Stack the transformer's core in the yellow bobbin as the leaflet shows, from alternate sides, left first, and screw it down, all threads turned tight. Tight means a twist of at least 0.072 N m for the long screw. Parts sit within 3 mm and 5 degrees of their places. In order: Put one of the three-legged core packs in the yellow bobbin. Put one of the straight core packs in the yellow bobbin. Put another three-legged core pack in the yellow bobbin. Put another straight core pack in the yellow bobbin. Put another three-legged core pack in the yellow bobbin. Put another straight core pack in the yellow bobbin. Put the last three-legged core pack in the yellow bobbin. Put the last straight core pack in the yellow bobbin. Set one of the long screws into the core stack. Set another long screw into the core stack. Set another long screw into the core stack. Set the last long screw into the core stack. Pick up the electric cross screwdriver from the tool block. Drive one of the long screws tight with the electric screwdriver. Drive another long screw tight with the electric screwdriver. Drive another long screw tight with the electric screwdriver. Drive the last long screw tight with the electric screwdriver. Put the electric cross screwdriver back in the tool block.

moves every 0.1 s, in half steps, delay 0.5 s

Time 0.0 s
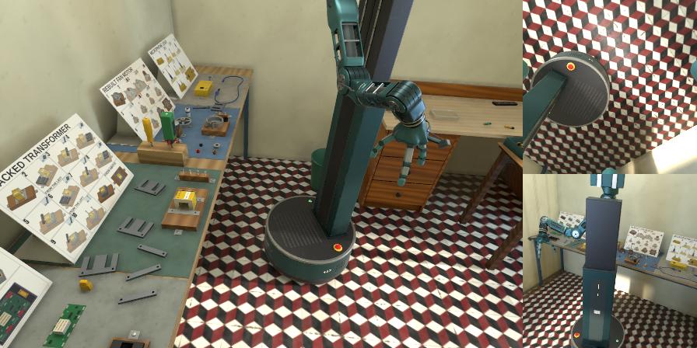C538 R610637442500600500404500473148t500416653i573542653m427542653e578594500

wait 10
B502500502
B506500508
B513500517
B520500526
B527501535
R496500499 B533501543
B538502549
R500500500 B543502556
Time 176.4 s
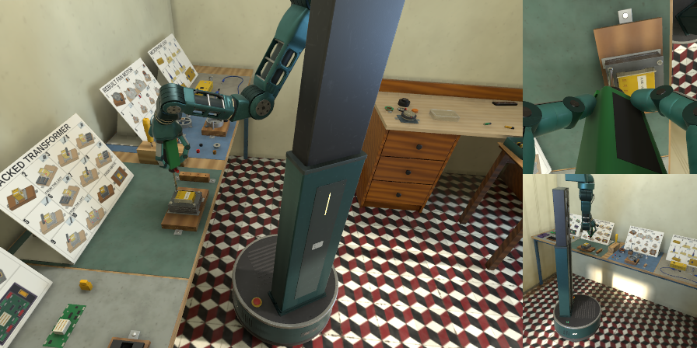C538 R429648454502600497572497431038t500478651i526515651m474515651e497604474

hold
hold
hold
hold
R502504501500500500500
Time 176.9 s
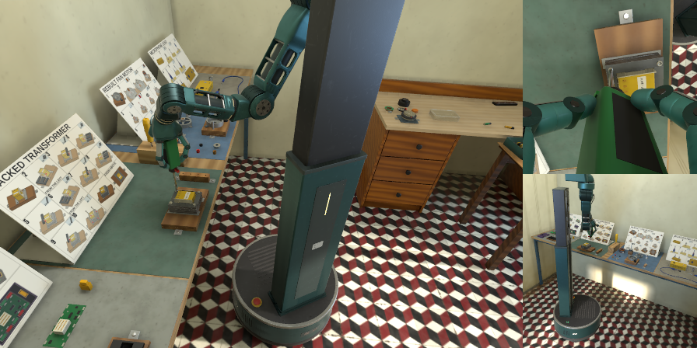C538 R429648454502600497573497431038t500478651i526515651m474515651e497604474

R502498501501496502500
R502496501501492502500
R502494501500492500500
R502486499500494500500
R499478498
R500476492500502500500
R499478482500506500500
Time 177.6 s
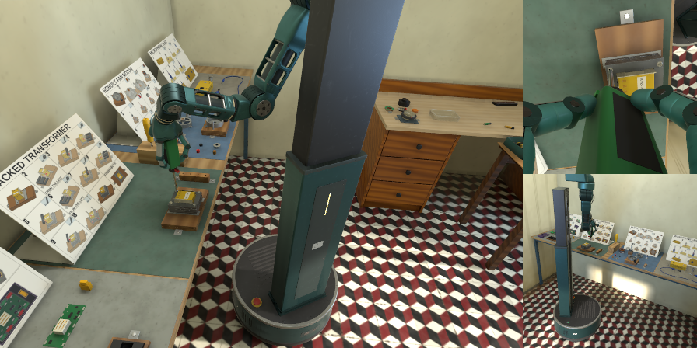C538 R429648454501600497574497433038t500478651i526515651m474515651e498605475

R497484466500508500500
R495490452500508500500
R497496445500508500500
R498500447500508500500
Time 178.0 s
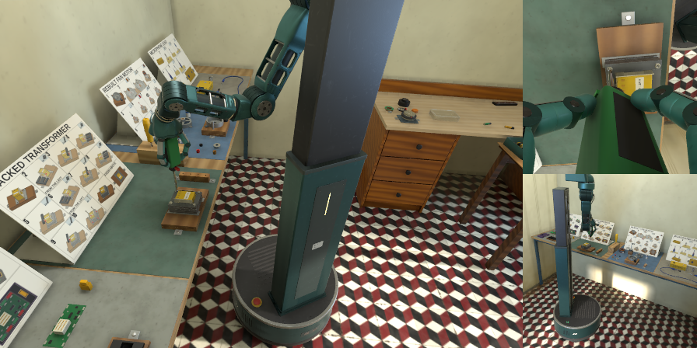C538 R430646454501600498577497437038t500478651i526515651m474515651e498605475

R497506459
R499510473500504500500
R499506488t500520491
hold
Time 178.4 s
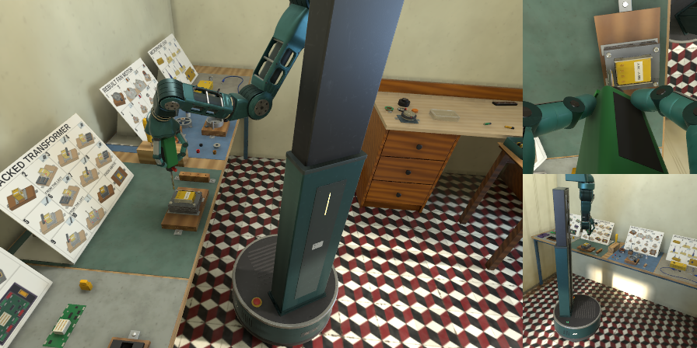C538 R429643448501600498574497433038t500478651i526515651m474515651e496602471

hold
hold
R502502499
R502506499
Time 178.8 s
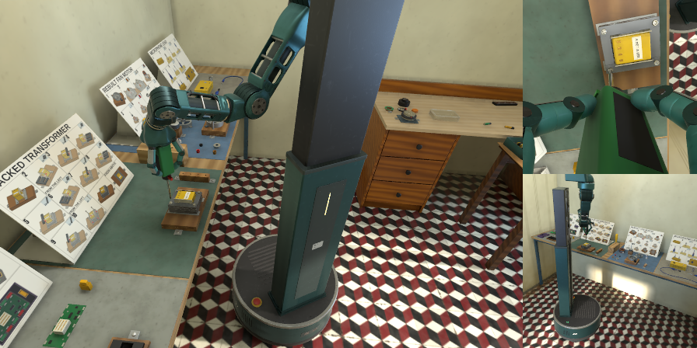C538 R428644439501600498571498430038t500478651i526515651m474515651e493599465

R500510500
R500512500
R500514500
R502514501
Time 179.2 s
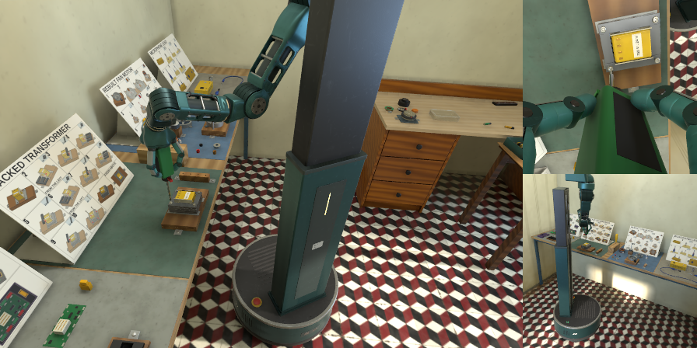C538 R428645438501600498571498429038t500478651i526515651m474515651e493599465

R502514501
hold
hold
hold
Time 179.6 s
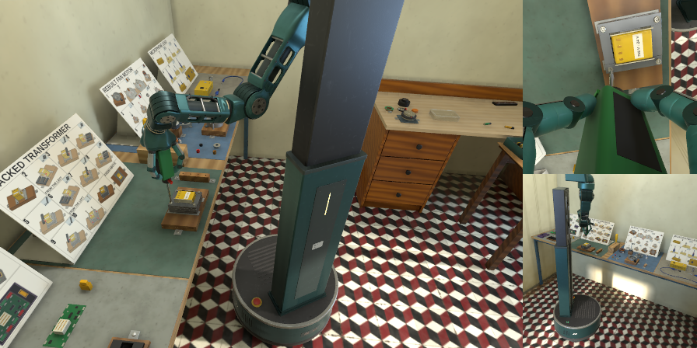C538 R428647438501600498571498429038t500478651i526515651m474515651e493599465

hold
R502514501502500499500
hold
hold
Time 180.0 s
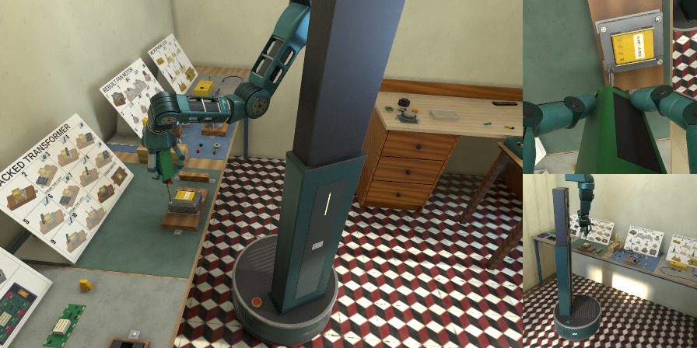C538 R428647438500600498571498429038t500478651i526515651m474515651e493599465

hold
hold
R502514501
R502514501
